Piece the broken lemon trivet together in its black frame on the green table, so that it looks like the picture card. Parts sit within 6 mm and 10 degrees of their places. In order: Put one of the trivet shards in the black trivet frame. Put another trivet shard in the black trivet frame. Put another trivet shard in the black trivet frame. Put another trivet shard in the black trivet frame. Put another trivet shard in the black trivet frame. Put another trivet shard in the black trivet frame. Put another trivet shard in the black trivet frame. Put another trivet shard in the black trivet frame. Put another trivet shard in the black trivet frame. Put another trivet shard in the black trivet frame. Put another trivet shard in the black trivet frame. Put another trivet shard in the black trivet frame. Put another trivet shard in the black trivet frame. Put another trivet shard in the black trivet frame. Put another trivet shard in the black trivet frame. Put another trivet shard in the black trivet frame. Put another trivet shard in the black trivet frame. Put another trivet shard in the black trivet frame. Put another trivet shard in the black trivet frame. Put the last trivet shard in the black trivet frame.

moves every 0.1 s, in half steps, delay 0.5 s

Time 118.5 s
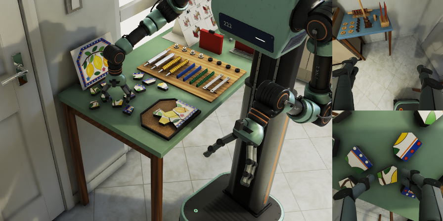C538 R446772612500600500599500489057t500463646i512537647m488537647e504682657 L541704449448570452438508578126t500575645i512426647m488426647e625706517

Rt500503500i500494500m500494500
Rt500503499i500498499m500498499
Rt500508498i500495499m500495499
Rt500512497i500493498m500493498
Rt500513496i500492498m500491498
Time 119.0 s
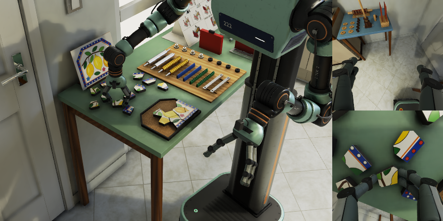C538 R446773612499600500599501489045t500469646i512531647m488531647e505683656 L541704449448570452438508578126t500575645i512426647m488426647e625706517

R502494499i500490498m500490498
R503480501
R509464500502502499500
R531454494502506499500
R558454488500514500500
R582468483499538498500
R598482479499564498500
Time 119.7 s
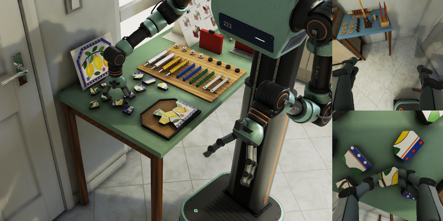C538 R446773612499600500599501489039t500472645i512529647m488528647e505683656 L541704449448570452438508578126t500575645i512426647m488426647e625706517

R612490475500574500500
R619496474500572500500
R617498475500570500500
R615500476499572498500
R600502478499562498500
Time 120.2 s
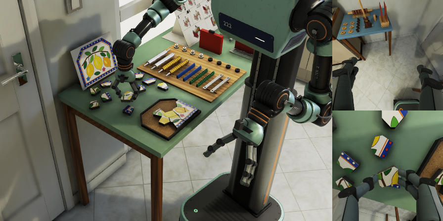C538 R459763609500600500595500470039t500472645i512529647m488528647e505674665 L541704449448570452438508578126t500575645i512426647m488426647e625706518

R581504481502546499500
R555510487502524499500
R535514492
R517510497
R506502499
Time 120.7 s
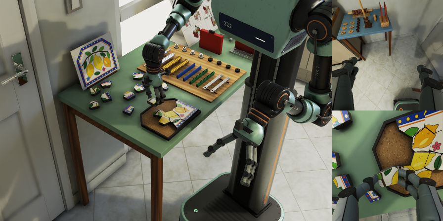C538 R490763603500600500556500417039t500472645i512529647m488528647e525678668 L541704449448570452438508578126t500575645i512426647m488426647e625706518

hold
hold
hold
R501502502498500501500
R499508503498498501500
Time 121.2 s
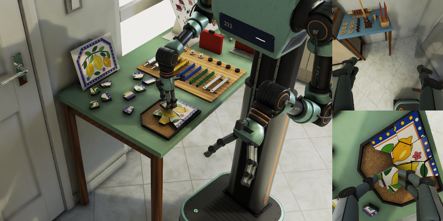C538 R500765600500600501543501410039t500472645i512529647m488528647e544684662 L542704449447570452438508578126t500575645i512426647m488426647e625706518

R499510503
R500510500
R500508500
R502506499498500501500
R503506501489500497500
R501508502479500491500
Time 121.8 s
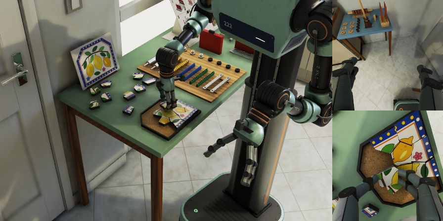C538 R500766601500600500544500410039t500472645i512529647m488528647e544684662 L542704449447570452438508578126t500575645i512426647m488426647e625706517

R498508505473500490500
R498506505477500492500
R498502505488500495500
R501500502
hold
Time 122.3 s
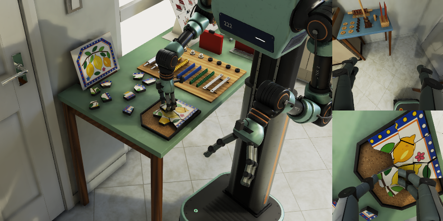C538 R500769600501600497544497410039t500472645i512529647m488528647e544683663 L542704449447570452438508578126t500575645i512426647m488426647e625706517

hold
hold
hold
R500500500t500506499i500495499m500495499
Rt500499500i500499500m500499500
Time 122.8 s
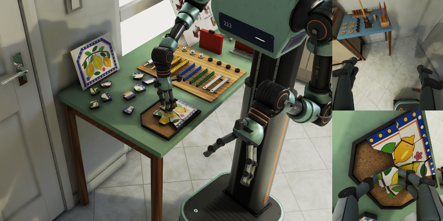C538 R500770601507598482543480412039t500472645i512528647m488528647e534675670 L541704449448570452438508578126t500575645i512426647m488426647e625706517

Rt500498500i500502500m500502500
Rt500498500i500503500m500503500
Rt500498500i500504500m500504500
hold
Ri500503500
hold
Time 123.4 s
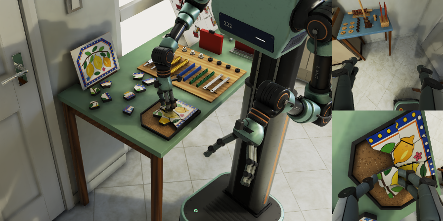C538 R500770601507598482543480412040t500471646i512529647m488528647e534676670 L542704449448570452438508578126t500575645i512426647m488426647e625706517

Rt500499500i500501500
hold
R503498498i500499500
R503498494
R503498494
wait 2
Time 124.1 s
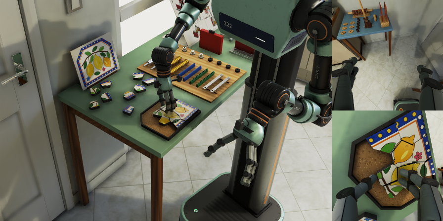C538 R500770601507598482543481412048t500468646i512533647m488532647e534676670 L541704449448570452438508578126t500575645i512426647m488426647e625706517

hold
R502484499509500504500t500491500i500508500m500508500
R495470498521500509500t500486500i500510500m500510500
R463466500524502509500t500490500
R427470505523502508500
R393480510515502505500
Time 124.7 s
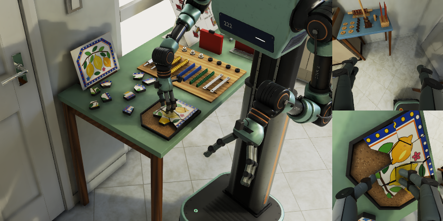C538 R500770600507598482543481412048t500467646i512532647m488532647e535677669 L541704449448570452438508578126t500575645i512426647m488426647e625706517

R375492516t500501500
R367496518500502500500i500501500
R369496517500502500500
R371494516
R374494514501502502500
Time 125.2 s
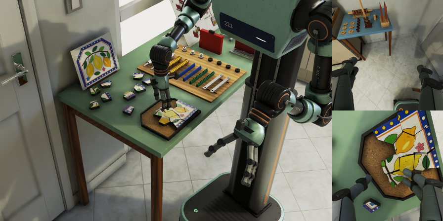C538 R495765600501600495543495410068t500456646i512541647m488541647e532681666 L542704449447570452438508578126t500575645i512426647m488426647e625706518

R370494514
R377498515499502503500
R388500513499504503500
R407502511
R435504507
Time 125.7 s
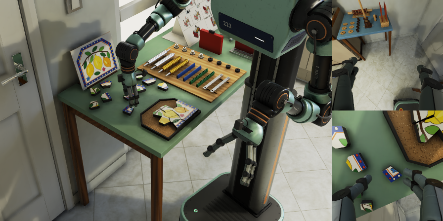C538 R457763605501600500542499409069t500456646i512542647m488542647e506678662 L541704449448570452438508578126t500575645i512426647m488426647e625706517

R462508506
R486506503
hold
R502498499500500500500
hold
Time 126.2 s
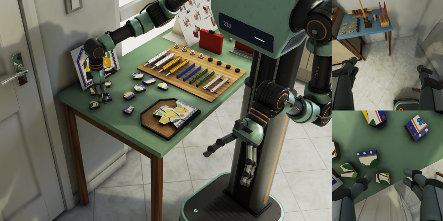C538 R425763608500600499539499408069t500456646i512542647m488542647e493683646 L541704449448570452438508578126t500575645i512426647m488426647e625706517

hold
hold
R503510501501500502500t500505500i500495500m500495500
R503524501
R503530501i500495500
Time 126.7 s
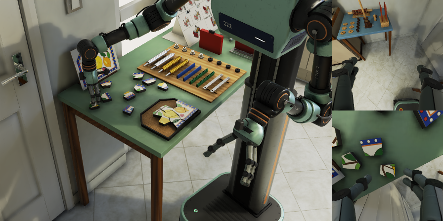C538 R420764609500600499539499408069t500456646i512542647m488542647e490684641 L541704449448570452438508578126t500575645i512426647m488426647e625706518

R503528501503500501500t500505500i500495500m500495500
R504524500t500505500i500495500m500495500
R502516499t500505500i500495500m500495500
R503508501t500505500i500495500m500495500
Rt500505500i500495500m500494500
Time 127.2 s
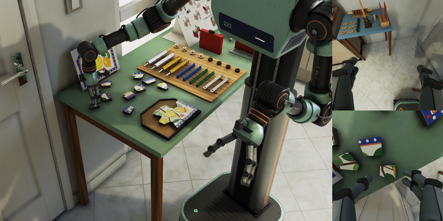C538 R420766609500600500539500408065t500458646i512541647m488540647e490685639 L541704449448570452438508578126t500575645i512426647m488426647e625706518

Rt500506500i500495500m500494500
Rt500506500i500495500m500494500
Rt500506500i500495500m500494500
Rt500501500i500495500m500499500
Rt500502499i500499500m500498499
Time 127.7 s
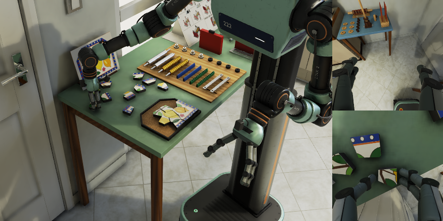C538 R420773609500600501539501408051t500465646i512534647m488533647e490688635 L541704449448570452438508578126t500575645i512426647m488426647e625706518

Rt500506498i500497499m500495498
Rt500511497i500494498m500492498
Rt500513497i500492498m500490498
Rt500513497i500492498
hold
hold
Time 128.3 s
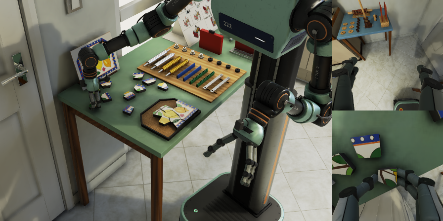C538 R420773609500600501539501408039t500471646i512527647m488528647e490688635 L541704449448570452438508578126t500575645i512426647m488426647e625706518

R502496499t500511497
hold
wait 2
R504478500
R508460498
R532452491497496499500
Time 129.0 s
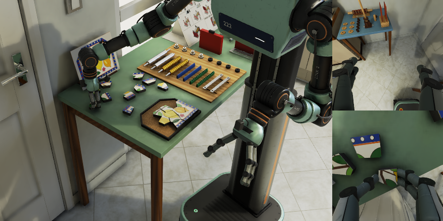C538 R420773609500600501539501408036t500473646i512527647m488527647e490688635 L541704449448570452438508578126t500575645i512426647m488426647e625706518

R562454479497490499500
R592466468499474498500
R611482460499458498500
R619492458500456500500
R618496456500460500500
R618498456499462498500
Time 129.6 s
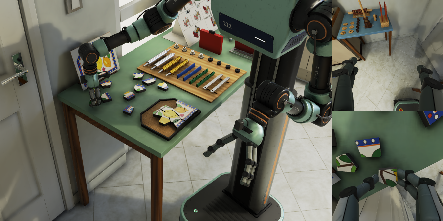C538 R421768608499600501540501408036t500473646i512527647m488527647e492686640 L541704449448570452438508578126t500575645i512426647m488426647e625706518

R616498457499462498500
R616498457499460498500
R614500458500458500500
R599502464500464500500
R584504470500474500500
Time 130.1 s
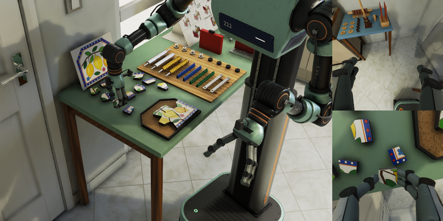C538 R447762599499600500565501424036t500473646i512527647m488527647e506686653 L541704449448570452438508578126t500575645i512426647m488426647e625706518

R555510480500486500500
R536514486
R518510495
R504502500
hold
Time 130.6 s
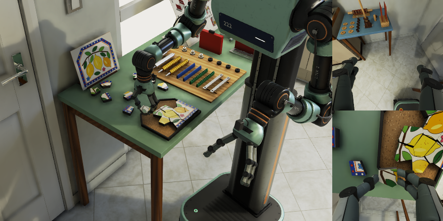C538 R480763587500600500589500455036t500473646i512527647m488527647e530695648 L541704449448570452438508578126t500575645i512426647m488426647e625706518

hold
hold
hold
hold
hold
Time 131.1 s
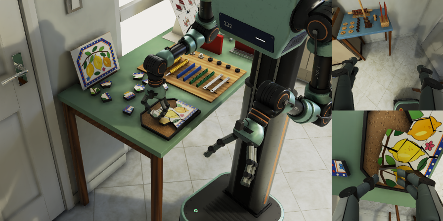C538 R489765584500600500592500461036t500473646i512527647m488527647e542698643 L541704449448570452438508578126t500575645i512426647m488426647e625706518

R501500502
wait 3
R500504500
R500508500502502499500
R500510500
R500510500
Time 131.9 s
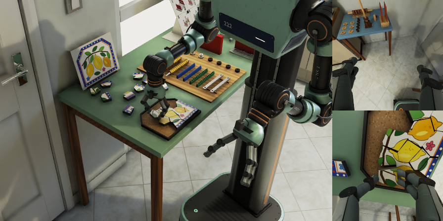C538 R488765584500600500592500461036t500473646i512527647m488527647e541698643 L541704449448570452438508578126t500575645i512426647m488426647e625706517

R500508500
R501506502499500498500
R502506503494500490500
R501508506491500480500
R498508505489500476500
R496506505490500478500
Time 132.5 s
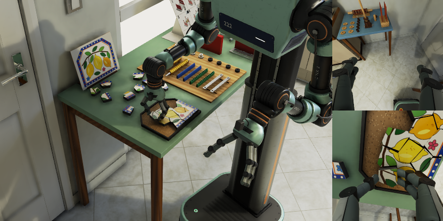C538 R488768584500600500592500460036t500473646i512527647m488527647e541699642 L541704449448570452438508578126t500575645i512426647m488426647e625706517

R498504504495500487500
hold
hold
hold
hold
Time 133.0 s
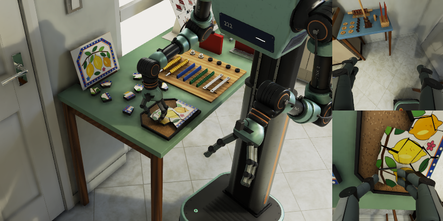C538 R488770584513599495591486460036t500473646i512527647m488527647e533697645 L542704449447570452438508578126t500575645i512426647m488426647e625706517

hold
Rt500506499i500496499m500495499
Rt500499500i500499500m500499500
Rt500498500i500502500m500502500
Rt500498500i500503500m500503500
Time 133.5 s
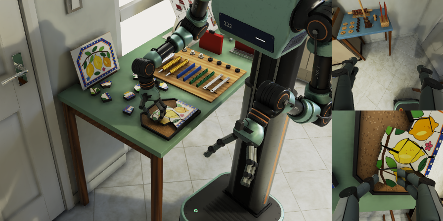C538 R488770584519598492590480461036t500473646i512527647m488527647e530696646 L541704449448570452438508578126t500575645i512426647m488426647e625706517

Rt500498500i500504500m500504500
Rm500504500
Rm500504500
hold
Rm500501500
hold
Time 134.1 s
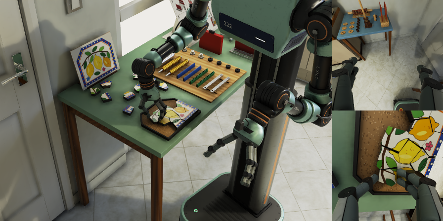C538 R488770585518598492590480461041t500470646i512529647m488528647e530696646 L541704449448570452438508578126t500575645i512426647m488426647e625706517

R502498499
R505498497
R508498498t500499500m500499500
R506498499
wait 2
R503486501503500510500t500496499i500504500m500503500
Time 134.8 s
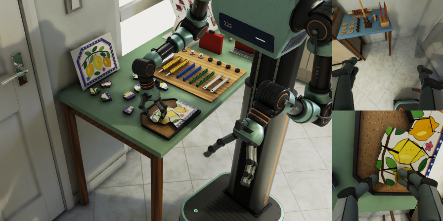C538 R488770584518598492590480461045t500469646i512531647m488532647e530696646 L541704449448570452438508578126t500575645i512426647m488426647e625706517

R499472503509502520500t500488499i500512500m500512500
R480468518512508525500t500486500i500514500m500514500
R457470534511520524500m500511500
R444480543508552514500t500495500
R437490547503582505500
